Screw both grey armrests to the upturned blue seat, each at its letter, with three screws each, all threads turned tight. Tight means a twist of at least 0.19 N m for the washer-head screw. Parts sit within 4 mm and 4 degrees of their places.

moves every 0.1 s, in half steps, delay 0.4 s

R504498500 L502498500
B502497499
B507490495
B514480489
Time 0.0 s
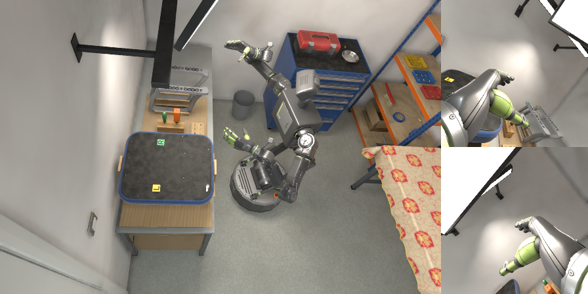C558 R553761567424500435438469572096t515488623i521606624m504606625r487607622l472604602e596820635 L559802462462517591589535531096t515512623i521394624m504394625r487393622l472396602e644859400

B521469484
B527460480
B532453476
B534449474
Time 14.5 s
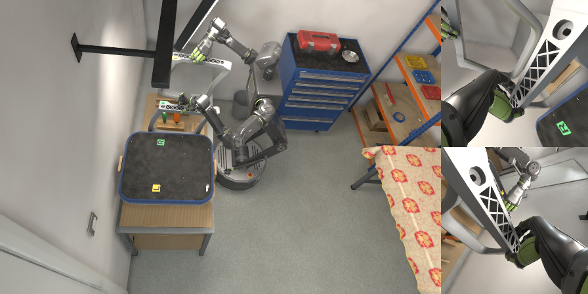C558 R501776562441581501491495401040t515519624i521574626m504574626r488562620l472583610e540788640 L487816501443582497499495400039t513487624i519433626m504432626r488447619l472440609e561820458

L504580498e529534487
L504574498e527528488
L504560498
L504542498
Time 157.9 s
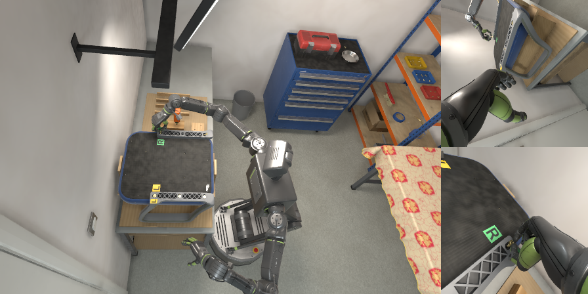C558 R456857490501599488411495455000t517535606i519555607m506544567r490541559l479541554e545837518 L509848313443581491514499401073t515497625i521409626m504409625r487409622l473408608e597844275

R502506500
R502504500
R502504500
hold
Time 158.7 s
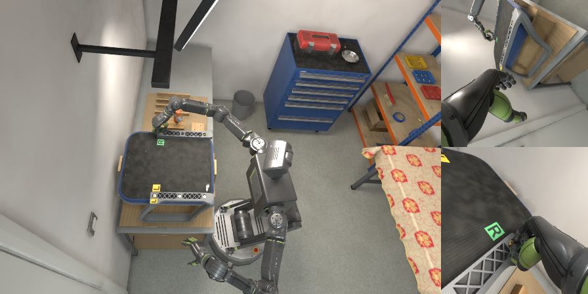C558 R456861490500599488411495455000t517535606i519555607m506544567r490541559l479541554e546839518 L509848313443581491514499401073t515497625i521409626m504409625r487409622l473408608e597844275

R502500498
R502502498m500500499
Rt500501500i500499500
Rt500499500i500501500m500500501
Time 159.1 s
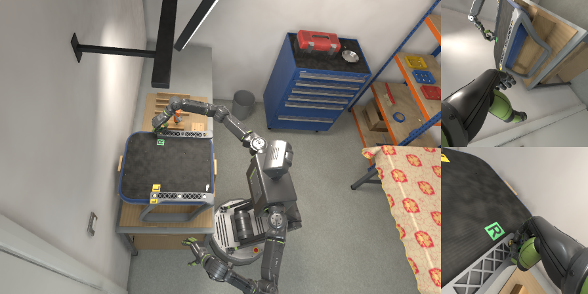C558 R456861490501599488411495455000t517535606i519555607m506544567r490541559l479541554e546839518 L509848313443581491514499401073t515497625i521409626m504409625r487409622l473408608e597844275

Rt500496500i499503500m500500501
Rt500494500i499506500
Rt501493502i499508500m500500502r500500502l500499502
Rt501493502i499507500m500499504l500499504
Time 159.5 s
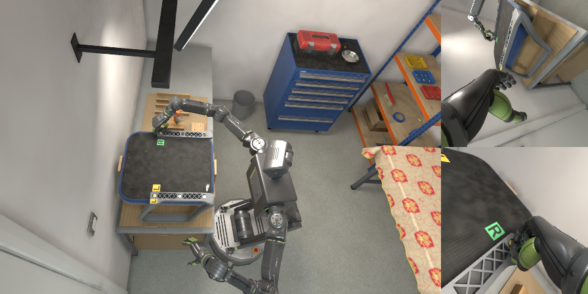C558 R456861490500599488411495455000t517535606i519555608m506544566r490541559l479541554e546839518 L509848313443581491514499401073t515497625i521409626m504409625r487409622l473408608e597844275

Rl500499504
Rt501495502i500501500m500499503r500500502l501499503
Rm500500502l500500502
R502498502m500500502r500500502
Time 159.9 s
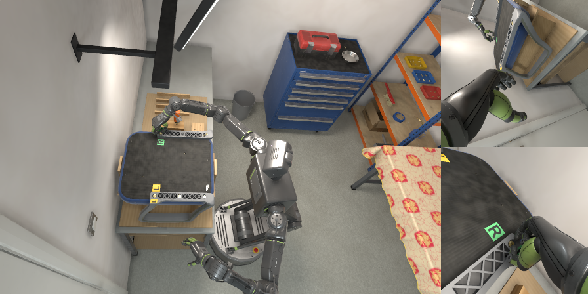C558 R456861490500599488411495455007t517530605i518562608m506544569r490541560l479540555e546839518 L508848313443581491514499401073t515497625i521409626m504409625r487409622l473408608e597844275

R504478502t500497502m500501502r499500502l500500501
R509456507t500498501e500478502
R532454527502504500500t500504500r500500502
R556470551504510500500
R570486566504512500500t500504499r500499501
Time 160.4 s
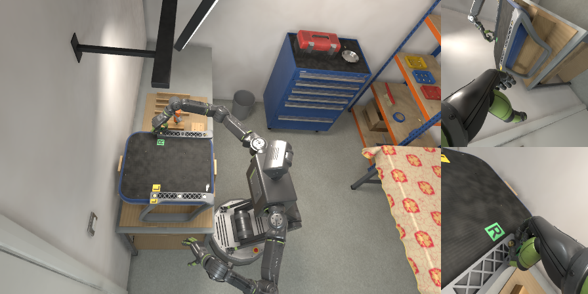C558 R456861490501599488411495455012t518527606i518564607m506543573r490541563l478539559e546839518 L509848313443581491514499401073t515497625i521409626m504409625r487409622l473408608e597844275

R576496571504512500500
R576498573504512498500
R576498571504512498500
R576498569504512498500
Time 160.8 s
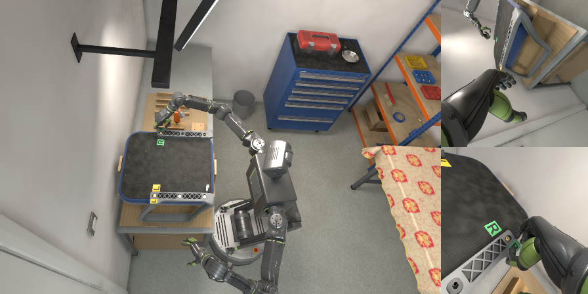C558 R462854496500599490409496458011t518528607i518564608m506544574r490541565l478539559e551836523 L508848313443581491514499401073t515497625i521409626m504409625r487409622l473408608e597844275

R576500569504512498500
R576504569504510498500
R576512571504512498500
R572526569504512498500
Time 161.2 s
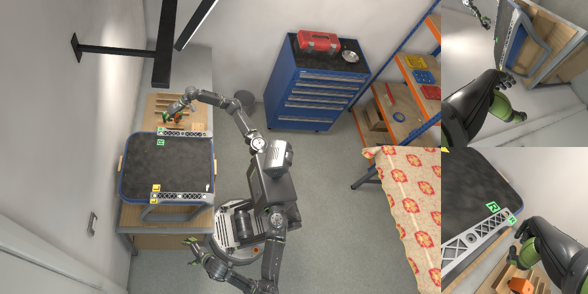C558 R478853511500600493406497466009t518530606i518564608m506544574r490540566l478539559e568836533 L509848313443581491514499401073t515497625i521409626m504409625r487409622l473408608e597844275

R567542562504512498500
R558560553504510498500e574492505
R548576542504510498500
R534588529502508500500
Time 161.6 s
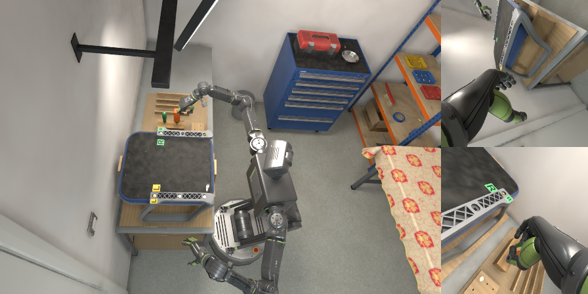C558 R494855526500600497403499475009t518530606i518564608m506544574r490540566l478539559e586833538 L509848313443581491514499401073t515497625i521409626m504409625r487409622l473408608e597844275

R522596520502508500500
R511600509502506500500
R506600503502504500500
R502602500500504500500
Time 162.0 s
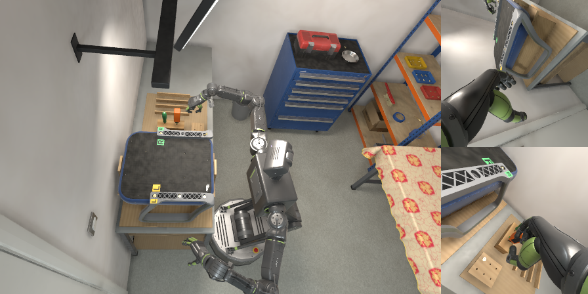C558 R506867538501600499401500483009t518530606i518564608m506544574r490540566l478539559e602831539 L509848313443581491514499401073t515497625i521409626m504409625r487409622l473408608e597844275

R500602498500504500500
R500600498500504500500
R502598498
R502586500502502500500
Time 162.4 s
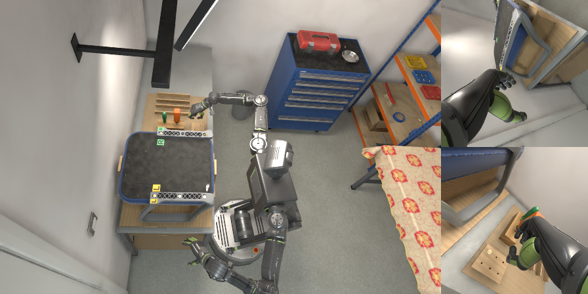C558 R509889541501600500401501488009t518530606i518564608m506544574r490540566l478539559e606830539 L509848313443581491514499401073t515497625i521409626m504409625r487409622l473408608e597844275

R500570498502502500500
R500556498
R502542498
R502522500
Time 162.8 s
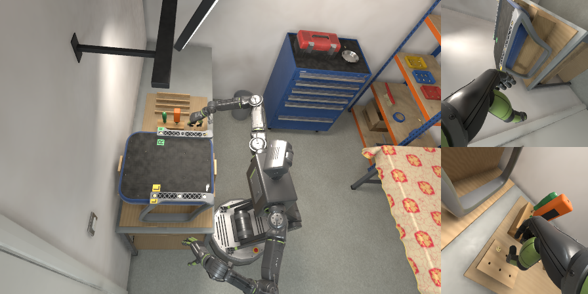C558 R510911541501600500400501490009t518530606i518564608m506544574r490540566l478539559e600831539 L509848313443581491514499401073t515497625i521409626m504409625r487409622l473408608e597844275

hold
hold
hold
hold
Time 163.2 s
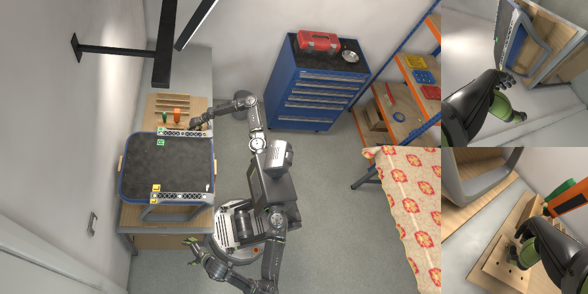C558 R510924541501600500400501491009t518530606i518564608m506544574r490540566l478539559e594834539 L509848313443581491514499401073t515497625i521409626m504409625r487409622l473408608e597844275

hold
R500496496
hold
R500498498
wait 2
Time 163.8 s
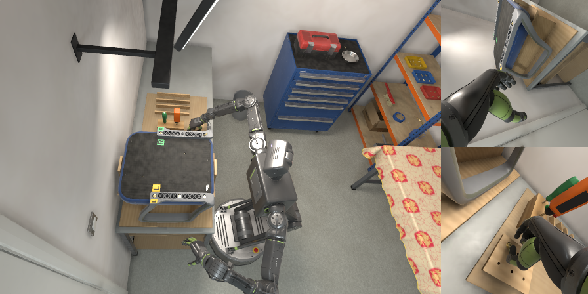C558 R509925541501600500400501491009t518530606i518564608m506544574r490540566l478539559e594834539 L509848313443581491514499401073t515497625i521409626m504409625r487409622l473408608e597844275

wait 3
R502506500
R502516500
R502520500
R500518500
hold
